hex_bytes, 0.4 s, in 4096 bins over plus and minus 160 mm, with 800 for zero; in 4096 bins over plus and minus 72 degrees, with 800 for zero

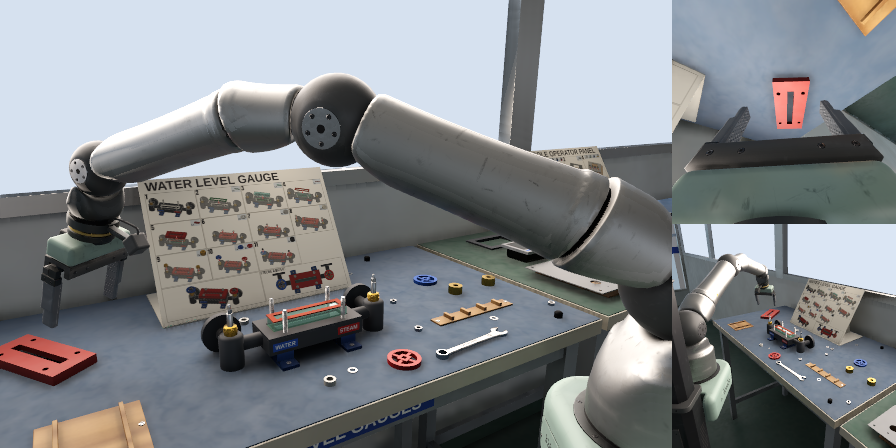R -394 296 696, -29 95 11, -35 0 -94, 102. Camera 1262, 0 24 97, 100 0 0

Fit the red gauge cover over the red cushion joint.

77E8BF98781C7DF85312C
